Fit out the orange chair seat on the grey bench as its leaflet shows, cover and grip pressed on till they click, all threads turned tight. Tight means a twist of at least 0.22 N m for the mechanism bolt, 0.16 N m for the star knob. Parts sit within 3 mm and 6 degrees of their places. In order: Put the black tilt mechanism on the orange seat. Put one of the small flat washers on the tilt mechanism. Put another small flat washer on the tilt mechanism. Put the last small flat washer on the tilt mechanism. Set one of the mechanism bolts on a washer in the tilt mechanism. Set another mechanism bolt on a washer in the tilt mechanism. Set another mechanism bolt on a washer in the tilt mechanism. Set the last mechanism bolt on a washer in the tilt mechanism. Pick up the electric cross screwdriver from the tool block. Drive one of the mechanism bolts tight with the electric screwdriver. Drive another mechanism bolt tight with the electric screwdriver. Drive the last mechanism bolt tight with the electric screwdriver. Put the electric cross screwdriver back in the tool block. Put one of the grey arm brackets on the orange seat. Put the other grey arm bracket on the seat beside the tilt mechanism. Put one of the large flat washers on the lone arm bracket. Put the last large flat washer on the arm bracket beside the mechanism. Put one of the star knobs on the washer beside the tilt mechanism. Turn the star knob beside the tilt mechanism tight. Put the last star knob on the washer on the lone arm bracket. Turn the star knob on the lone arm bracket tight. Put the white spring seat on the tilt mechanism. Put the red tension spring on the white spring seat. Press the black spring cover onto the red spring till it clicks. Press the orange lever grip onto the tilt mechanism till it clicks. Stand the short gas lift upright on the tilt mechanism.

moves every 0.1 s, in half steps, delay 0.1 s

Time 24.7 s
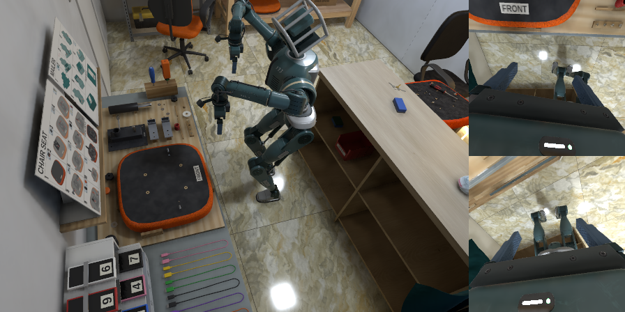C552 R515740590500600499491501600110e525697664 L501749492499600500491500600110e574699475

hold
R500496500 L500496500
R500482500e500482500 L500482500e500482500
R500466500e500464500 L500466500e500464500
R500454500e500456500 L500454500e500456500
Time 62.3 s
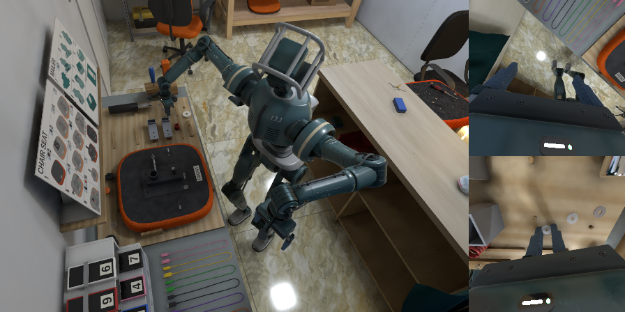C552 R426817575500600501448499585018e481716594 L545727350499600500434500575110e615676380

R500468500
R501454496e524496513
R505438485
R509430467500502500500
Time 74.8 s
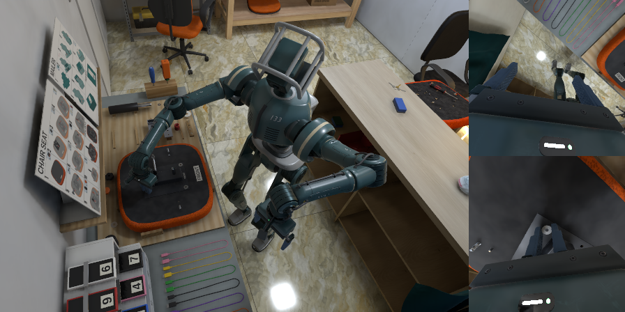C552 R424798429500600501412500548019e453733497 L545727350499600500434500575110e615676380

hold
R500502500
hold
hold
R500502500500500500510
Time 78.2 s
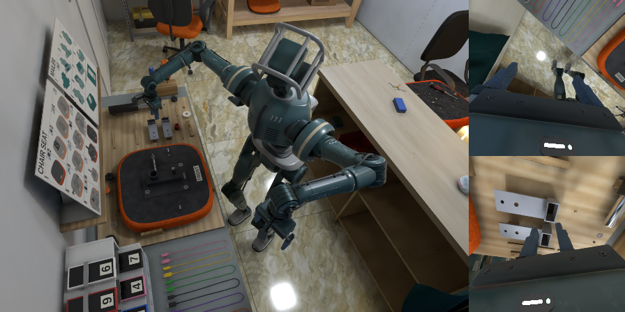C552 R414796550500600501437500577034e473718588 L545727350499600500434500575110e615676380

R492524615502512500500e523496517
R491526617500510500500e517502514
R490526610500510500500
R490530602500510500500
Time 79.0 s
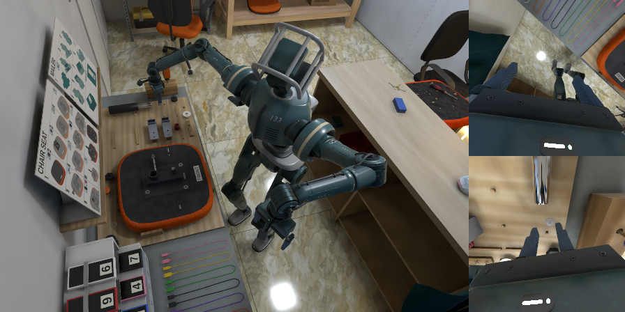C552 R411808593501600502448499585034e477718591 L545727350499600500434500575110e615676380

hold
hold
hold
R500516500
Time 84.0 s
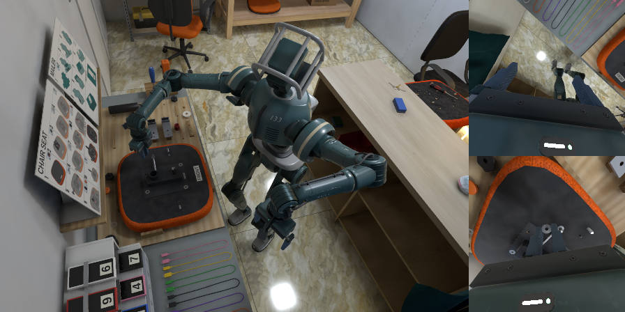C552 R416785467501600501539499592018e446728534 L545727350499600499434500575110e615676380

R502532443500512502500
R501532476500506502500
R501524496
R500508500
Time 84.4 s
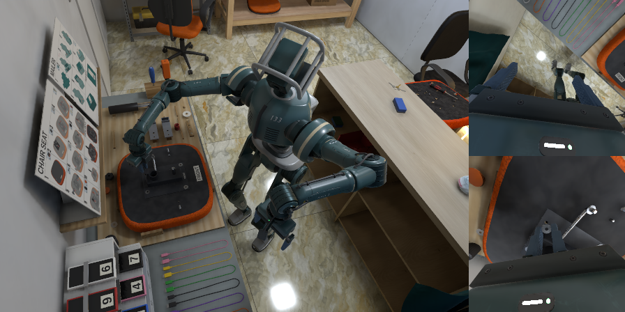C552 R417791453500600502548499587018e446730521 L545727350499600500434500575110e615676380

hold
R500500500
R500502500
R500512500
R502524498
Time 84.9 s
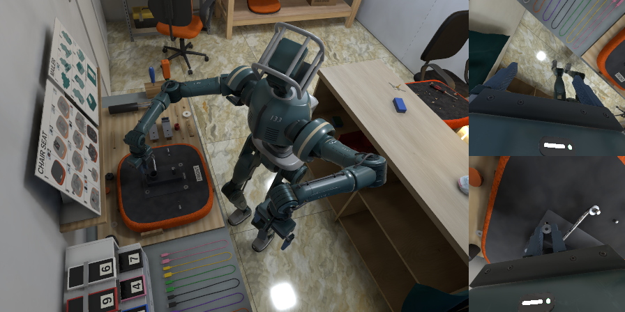C552 R417792453500600501549499587018e446730521 L545727350499600500434500575110e615676380

R502530498498500498500
R502528498
R502520500
R500514500
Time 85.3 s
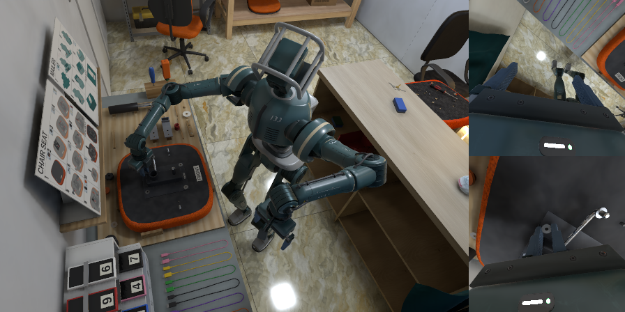C552 R417798453501600501549499587018e446733520 L545727350499600500434500575110e615676380

hold
R500502500
hold
hold
R500502500500500500510
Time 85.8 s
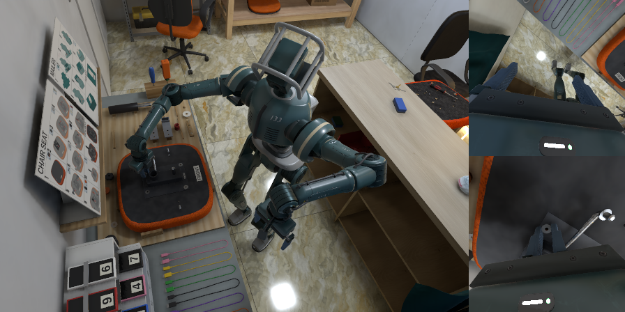C552 R417800453500600501548499587018e447734520 L545727350499600500434500575110e615676380

R500502500500500500508
hold
hold
R500492500
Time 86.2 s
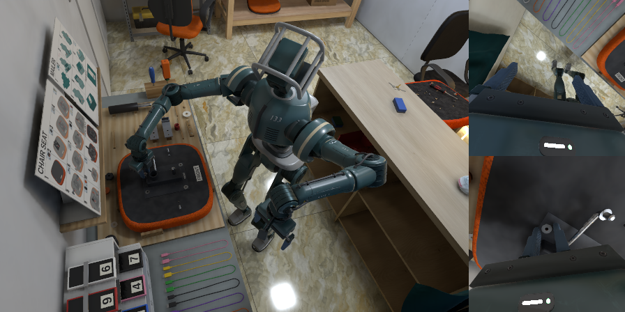C552 R417800453500600501548499587026e447734520 L545727350499600500434500575110e615676380

R500472500
R506448501
R517428506
R533422517e493464531
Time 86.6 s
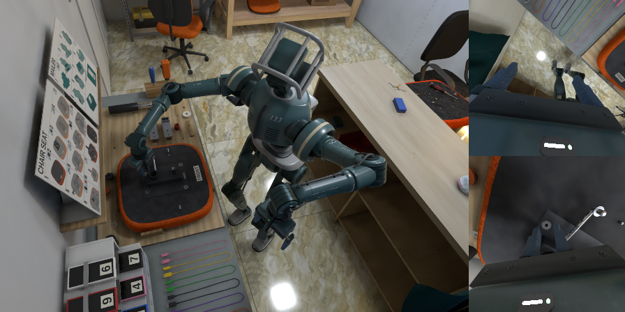C552 R418794453500600501548499587026e446732521 L545727350499600500434500575110e615676380

R550426535500502500500e495464552
R559452558500506500500
R560484583500508500500
R555512596502508498500
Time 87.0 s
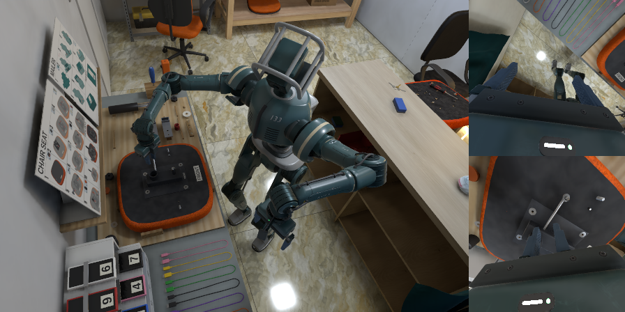C552 R427779460500600500550500586026e445725533 L545727350499600500434500575110e615676380

R552526599500508498500
R550534599500510498500
R550538601500510498500
R548540600500510498500
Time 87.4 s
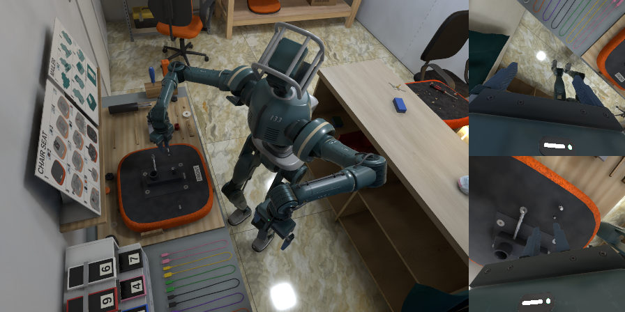C552 R439783481500600500556500583026e450726555 L545727350499600500434500575110e615676380

R546538598500510498500
R546538600502510498500
R546538598502508500500
R546540598500508500500
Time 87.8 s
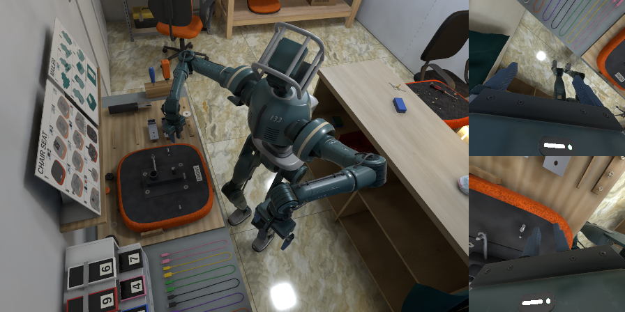C552 R449791503500600501562499579026e461724575 L545727350499600500434500575110e615676380

R546540598500510500500
R543542593500510498500e571468558
R540544582500508498500
R529542564500506500500
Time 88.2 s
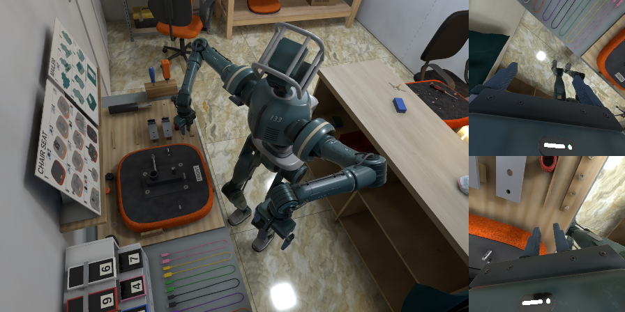C552 R459800525500600501567499574026e477716591 L545727350499600500434500575110e615676380

R518536541
R508524518
R503512507
hold
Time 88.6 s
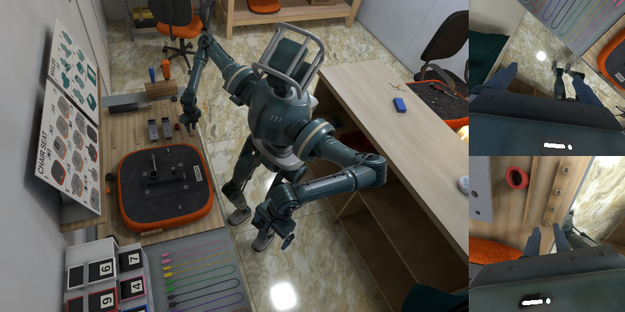C552 R463807534500600501569499573026e483713594 L545727350499600500434500575110e615676380

hold
hold
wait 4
R500514498
R500528498
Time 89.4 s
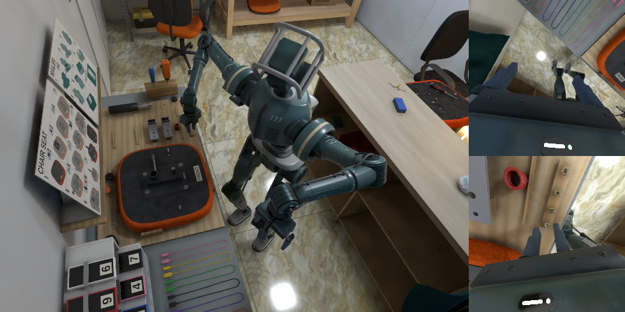C552 R463808535500600501569499573026e483713594 L545727350499600500434500575110e615676380

R500530500
R500524502
R500512500
hold
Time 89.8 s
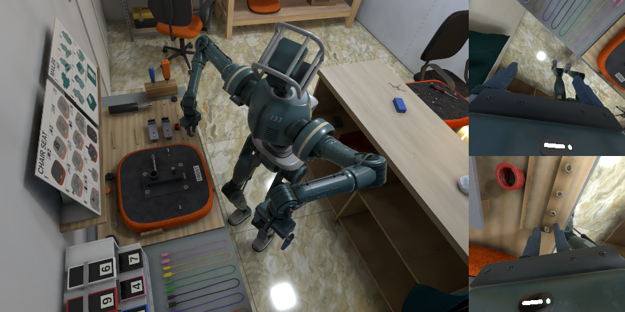C552 R464814535500600501569499573026e480715592 L545727350499600500434500575110e615676380

R500500500
R500500500500502500474
hold
R500500500500500500500
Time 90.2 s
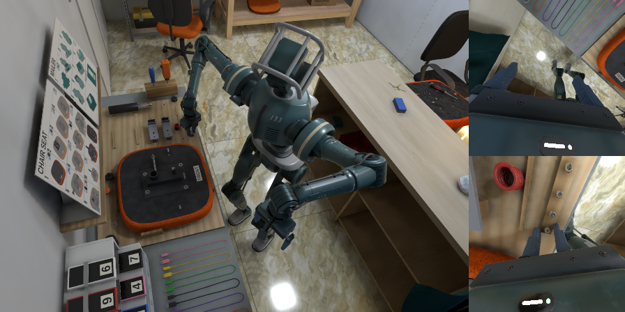C552 R463814535500600501569499572022e479715592 L545727350499600500434500575110e615676380

hold
hold
hold
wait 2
R500490500
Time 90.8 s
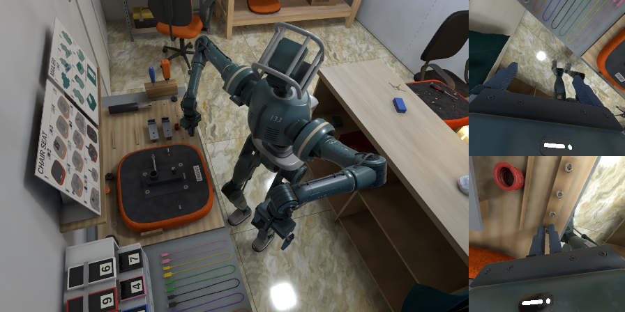C552 R463814535500600501569499572009e479715592 L545727350499600500434500575110e615676380

R500478500
R500464500
R501454496
R500440473500498500500
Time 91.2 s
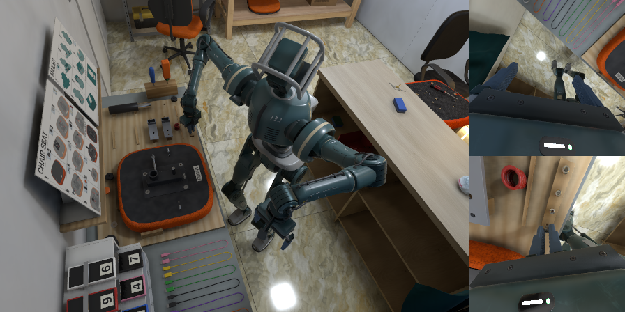C552 R463808534500600501569499572009e482713594 L545727350499600500434500575110e615676380

R501434447500496500500
R502446416500494500500
R500460394500492500500
R501470384500490500500
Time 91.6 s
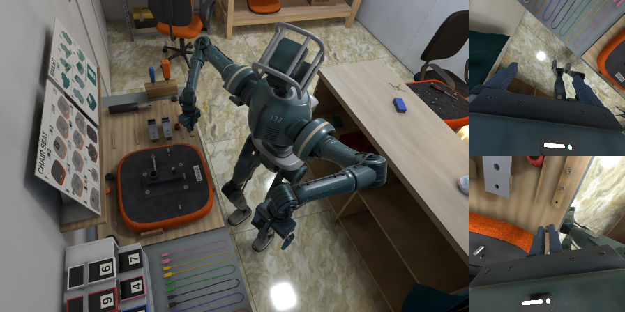C552 R464796520500600501567500574009e478715591 L545727351499600500434500575110e615676380

R501476382500490500500
R503476380500492500500e413540391
R503476380500492500500e424528379
R501478380500490500500
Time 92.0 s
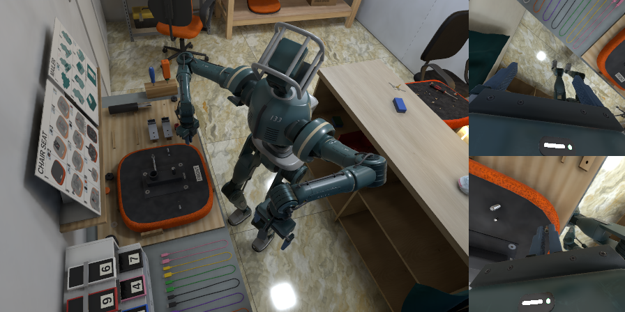C552 R464790494500600501562499579009e458726571 L545727350499600499434500575110e615676380

R503478380498490500500
R503478380498490500500
R503478380500490500500
R502480378500490502500
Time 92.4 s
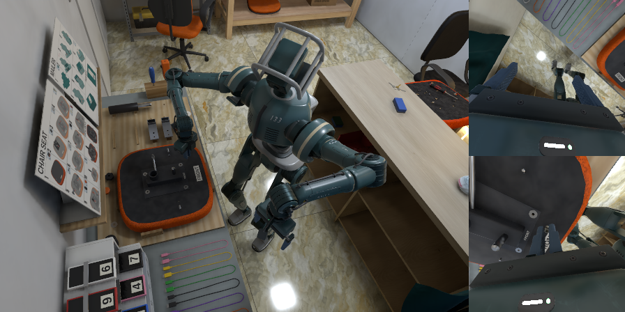C552 R465786468501600501556499583009e447730543 L545727350499600499434500575110e615676380

R501486380498490502500
R501500390498492502500e506496395
R503516402498492500500
R502530435
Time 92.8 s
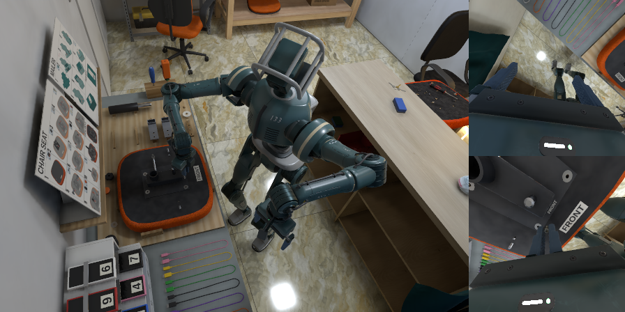C552 R465784443500600501550499586009e446730517 L545727350499600499434500575110e615676380

R500536471
R497524493
hold
R500502500
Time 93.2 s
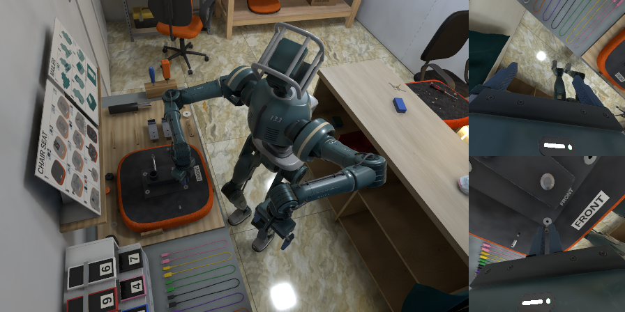C552 R465790436500600500549499587009e448733509 L545727351499600500434500575110e615676380

hold
hold
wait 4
R502508502498498502500
R502518500
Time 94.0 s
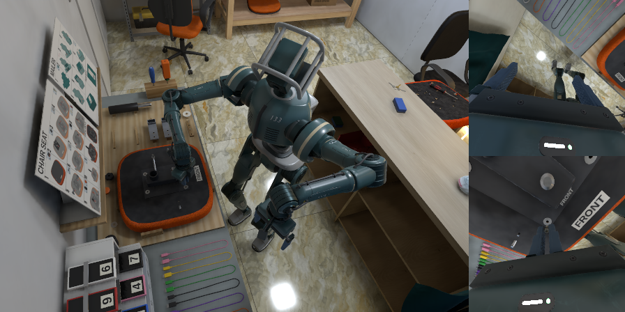C552 R465790436500600500549500587009e448733509 L545727350499600500434500575110e615676380

R502524500498500500500
R502522500496500499500
R500520500
R500516500
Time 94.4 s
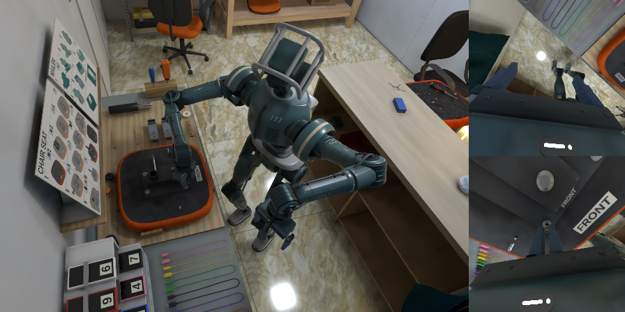C552 R466795437500600498548502588009e449735510 L545727350499600500434500575110e615676380

R500516500
R500518500
R500512500
hold
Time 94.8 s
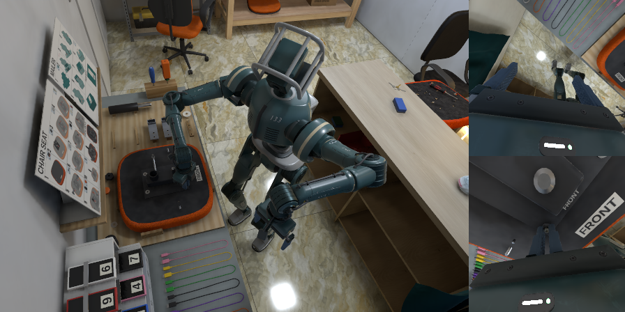C552 R466798437500600498548502588010e449737511 L545727350499600500434500575110e615676380

hold
R500500500500500500510
hold
hold
hold
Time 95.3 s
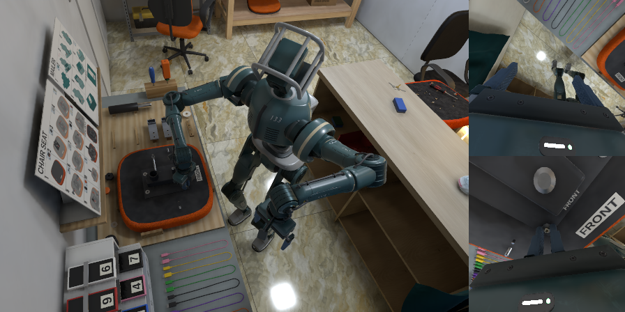C552 R466798437500600498548502588018e449737510 L545727350499600500434500575110e615676380

R500490500
R500470500
R499446506500502500506
R498426518e491464514
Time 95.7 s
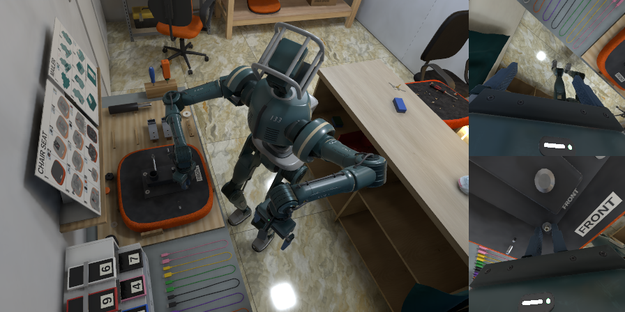C552 R466795437500600498548502588019e449736511 L545727350499600500434500575110e615676380

R498438549500504500500e487464542
R497470587502506500500
R496500614502508498500
R495512620500508498500
